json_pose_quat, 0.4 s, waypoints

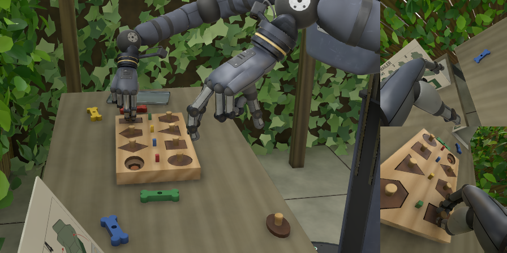R 563 -314 51, 6 4 -100, 37 93 6, 7, tips 15 36 124, 23 57 125, 6 58 125, -10 43 56, -22 42 51. L 581 310 271, 0 0 -100, -100 9 0, 96, tips 15 11 123, 24 -105 124, 6 -105 125, -10 -40 66, -21 -39 62. Base. Camera 933 959 594, -37 -84 -40, -92 40 1
{"right": {"position": [0.563, -0.314, 0.051], "rotation": [0.025, 0.190, 0.981, 0.025], "gripper": 0.007, "thumb": [0.015, 0.036, 0.124], "index": [0.023, 0.057, 0.125], "middle": [0.006, 0.058, 0.125], "ring": [-0.010, 0.043, 0.056], "little": [-0.022, 0.042, 0.051]}, "left": {"position": [0.581, 0.310, 0.271], "rotation": [0.001, 0.675, -0.738, 0.000], "gripper": 0.096, "thumb": [0.015, 0.011, 0.123], "index": [0.024, -0.105, 0.124], "middle": [0.006, -0.105, 0.125], "ring": [-0.010, -0.040, 0.066], "little": [-0.021, -0.039, 0.062]}, "base": [0.000, 0.000, 0.000]}

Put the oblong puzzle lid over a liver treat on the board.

{"right": {"gripper": 0.015, "thumb": [0.015, 0.032, 0.124], "index": [0.023, 0.061, 0.125], "middle": [0.006, 0.061, 0.125], "ring": [-0.010, 0.042, 0.056], "little": [-0.021, 0.042, 0.050]}, "left": {"position": [0.580, 0.310, 0.271], "thumb": [0.015, 0.010, 0.124], "index": [0.024, -0.104, 0.125], "middle": [0.006, -0.104, 0.125], "little": [-0.021, -0.040, 0.059]}}
